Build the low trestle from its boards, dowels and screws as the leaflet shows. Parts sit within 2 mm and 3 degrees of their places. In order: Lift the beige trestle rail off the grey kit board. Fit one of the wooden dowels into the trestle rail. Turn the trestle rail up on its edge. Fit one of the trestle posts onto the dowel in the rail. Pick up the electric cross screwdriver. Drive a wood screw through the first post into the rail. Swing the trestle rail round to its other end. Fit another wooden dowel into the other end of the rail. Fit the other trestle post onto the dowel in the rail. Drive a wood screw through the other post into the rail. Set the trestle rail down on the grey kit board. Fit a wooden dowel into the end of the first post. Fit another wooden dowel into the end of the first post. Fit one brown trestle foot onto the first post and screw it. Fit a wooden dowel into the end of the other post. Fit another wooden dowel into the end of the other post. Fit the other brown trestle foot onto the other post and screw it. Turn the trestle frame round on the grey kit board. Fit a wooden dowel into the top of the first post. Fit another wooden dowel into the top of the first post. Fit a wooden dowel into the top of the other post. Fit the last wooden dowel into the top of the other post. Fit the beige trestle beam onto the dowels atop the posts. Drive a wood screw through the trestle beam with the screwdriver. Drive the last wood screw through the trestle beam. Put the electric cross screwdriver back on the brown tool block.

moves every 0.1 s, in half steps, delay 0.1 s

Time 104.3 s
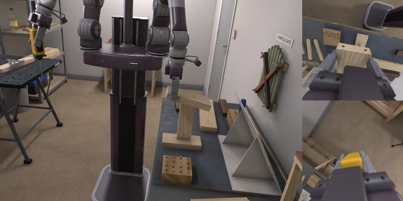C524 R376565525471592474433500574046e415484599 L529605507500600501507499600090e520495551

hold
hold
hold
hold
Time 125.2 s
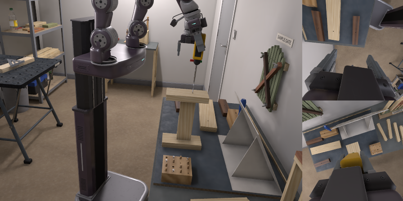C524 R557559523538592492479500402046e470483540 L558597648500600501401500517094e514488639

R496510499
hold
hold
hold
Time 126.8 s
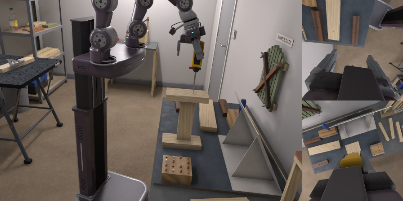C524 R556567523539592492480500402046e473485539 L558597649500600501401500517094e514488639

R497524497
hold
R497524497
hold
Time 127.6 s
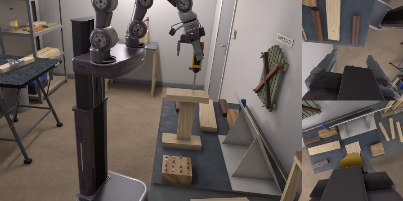C524 R556568523540591492480500402046e473485539 L558597649501600501401500517094e514488639

R497522497
R497522497
hold
R495522496
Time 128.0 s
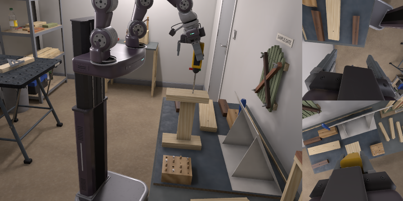C524 R556569523539592492480500402046e473485539 L558597649500600501401500517094e514488639

hold
R497522497
R497522497
hold
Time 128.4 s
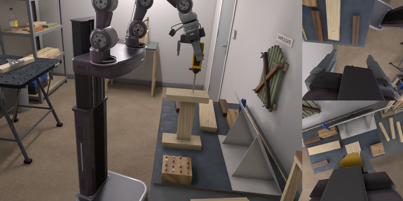C524 R556569523539592492480500402046e473485539 L558597649500600501401500517094e514488639

hold
hold
R495522496
hold
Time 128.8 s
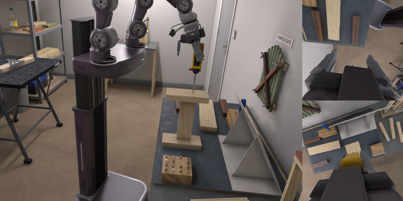C524 R557569523539592492480500402046e473485539 L558597649500600501401500517094e514488639

hold
hold
hold
R497520497
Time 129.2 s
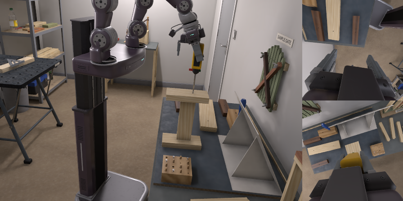C524 R556570523540592492480500402046e473485539 L558597649500600501401500517094e514488639

hold
R495522496
hold
hold
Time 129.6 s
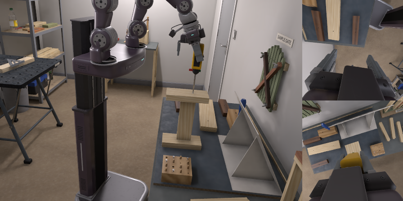C524 R556570523539592492480500402046e474485539 L558597649500600501401500517094e514488639

R497522497
hold
hold
hold
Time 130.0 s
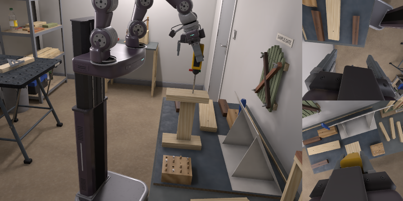C524 R557570523539592492480500402046e474486539 L558597649500600501401500517094e514488639

hold
hold
hold
hold
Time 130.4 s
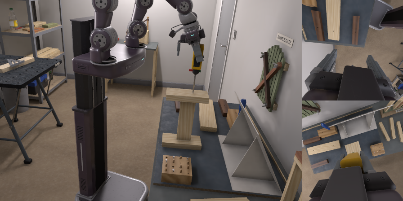C524 R557570523539592492480500402046e474486539 L558597649500600501401500517094e514488639

hold
R495522496
R495526496
hold
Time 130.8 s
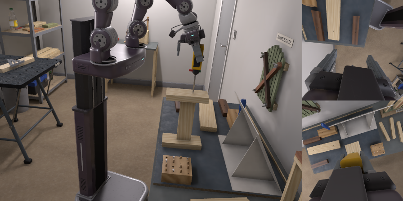C524 R557570523539592492481500402046e474486539 L558597649501600501401500517094e514488639

hold
R497528497
hold
hold
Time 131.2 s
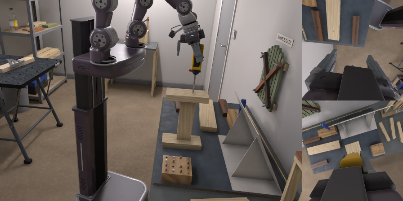C524 R556570523540591492481500402046e474486539 L558597649501600501401500517094e514488639

hold
hold
R497528495
hold
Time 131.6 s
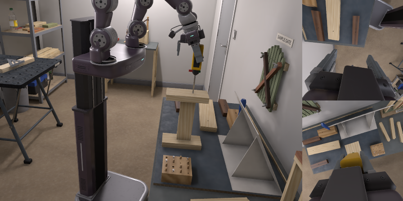C524 R556571523540591492481500402046e474486539 L558597649501600501401500517094e514488639

hold
R497528497
hold
hold
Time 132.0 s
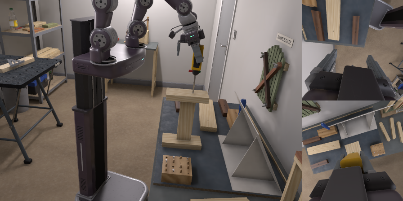C524 R556571523540591492481500402046e474486539 L558597649501600501401500517094e514488639

hold
R497528495
hold
hold
